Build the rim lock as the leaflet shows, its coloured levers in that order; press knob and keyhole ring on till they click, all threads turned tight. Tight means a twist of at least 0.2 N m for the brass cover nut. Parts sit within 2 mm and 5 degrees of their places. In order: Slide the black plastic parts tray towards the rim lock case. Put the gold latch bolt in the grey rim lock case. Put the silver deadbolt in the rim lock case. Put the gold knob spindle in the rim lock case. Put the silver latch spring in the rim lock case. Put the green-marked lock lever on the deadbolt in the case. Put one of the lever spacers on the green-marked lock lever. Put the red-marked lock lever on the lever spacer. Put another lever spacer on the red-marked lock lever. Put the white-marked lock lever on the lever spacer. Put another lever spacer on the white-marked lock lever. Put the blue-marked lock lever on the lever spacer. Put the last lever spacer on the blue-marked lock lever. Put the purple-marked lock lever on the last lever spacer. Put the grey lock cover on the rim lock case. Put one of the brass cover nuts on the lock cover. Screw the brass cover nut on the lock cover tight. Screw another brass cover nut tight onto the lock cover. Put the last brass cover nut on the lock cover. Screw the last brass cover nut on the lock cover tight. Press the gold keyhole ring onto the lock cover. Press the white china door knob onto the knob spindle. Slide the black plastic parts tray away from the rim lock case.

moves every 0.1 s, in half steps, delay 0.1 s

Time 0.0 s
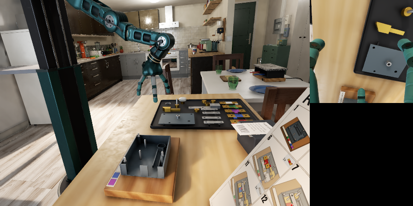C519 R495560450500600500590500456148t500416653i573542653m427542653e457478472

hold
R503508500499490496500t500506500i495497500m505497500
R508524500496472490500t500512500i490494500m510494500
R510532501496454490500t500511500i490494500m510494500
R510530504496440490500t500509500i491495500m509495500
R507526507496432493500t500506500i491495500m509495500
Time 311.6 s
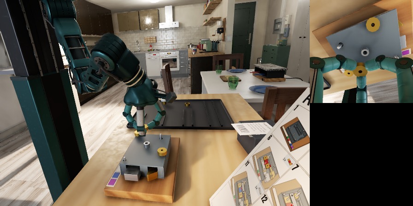C519 R484564361498600505411501453019t500481635i514508636m483510636e436528401

R452516437499502499500t500505497i493497496m510496494
R465520455497502497500t500506497i493497496m511495494
R480514478t500505497i493497496m510496494
Ri493497496m510496494
R500498500i493497496m511496494
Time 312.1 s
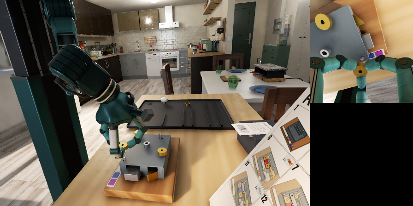C519 R474568348501600505411503454019t500481635i514508635m483510636e431526396

Ri493497496m511496494
R501502499i493497496m511496494
R501514499499500501500i493497496m511496494
R503524500496500501500i493497496m511496494
R501524501i493497496m511496494
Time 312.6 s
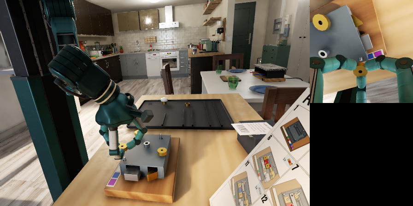C519 R475570348500600503411501455019t500481635i514508636m483510636e432526397

R501520501i493497496m511496494
R500514500i493497497m511496494
R500510500i493498497m511496494
R500508500i493497496m511496494
R500508500500508500500i493497496m511496494
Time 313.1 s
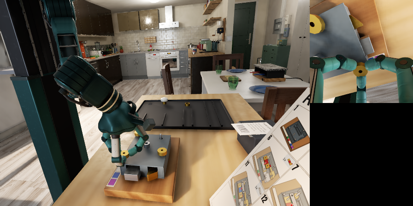C519 R475574348500600502411501454019t500481635i514508636m483510636e431527398

R499504501500546500500i493497496m511496494
R499502501500588500500t500506497i492497496m512496493
R499502501500610500500t500507496i491496495m513495492
R499500501500614500500i490496494m514494491
R500500503500614500500t500508495i489495493m515494490
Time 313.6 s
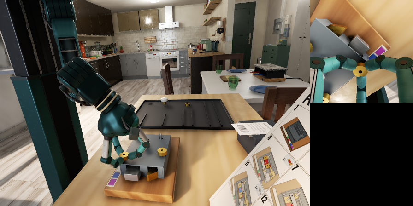C519 R475575348501600503401500516019t500481635i514508636m484509636e428536408

R501500501499606499500i489496493m514494490
R501500501497568500500i489496493m514494490
Ri489496493m514494490
Ri489496493m514495490
Rt500506496i491497495m513496492
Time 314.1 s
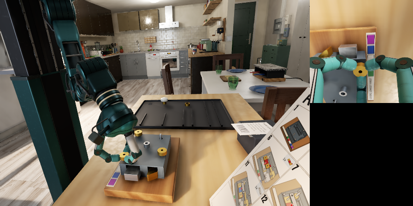C519 R474575348502600501429501570018t500482635i514508635m484509636e429539414

R503500500500500500500t500505497i493497496m510496494
Rt500502499i497499499m504499498
Rt500499500i499500500m500500501
Rt500499500i501500500m499500500
R501500501500492500500t500498500i501501500m499501500
R503502500499454501500t500498499i502501499m498501499
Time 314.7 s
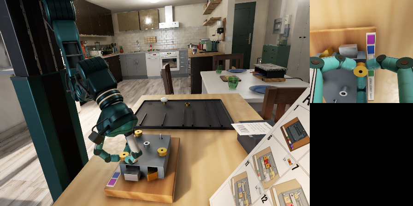C519 R475575348502600501427501569023t500480636i516509636m482510636e429539413

R503502500497414506500t500494500i506503499m495503499
R501500499497394503500t500491501i510506500m494503500
R501500499500388500500t500494501i508505501
R499500499501388499500i504502501
R501500501501396499500
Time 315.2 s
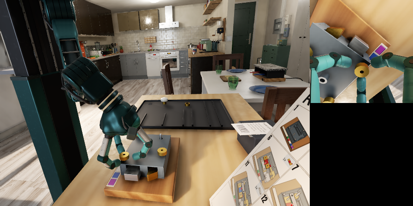C519 R475575348500600500403500474040t500471636i525514636m476514636e429533403

R513498515500434500500
R520498528500476500500
R505500521
R485500507
R472502503
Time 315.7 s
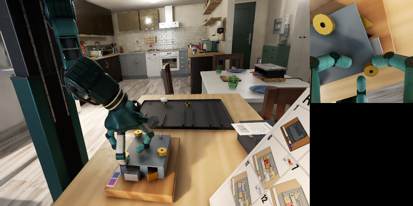C519 R477575352500600499410500456042t500471636i527516637m476514636e431531402

R469502503i497498499
R469500492i496497498
R474500478i495497498
R492500470i498499499
R509500473
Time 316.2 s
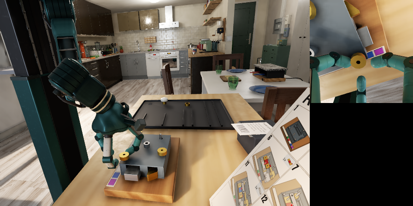C519 R471575349500600501410500456040t500470637i523514636m476514636e428530400

R514500469t500502500i501501500
R511500469t500503500i501501501
R519500477t500504499
R531500491t500504499
R530500509t500501499
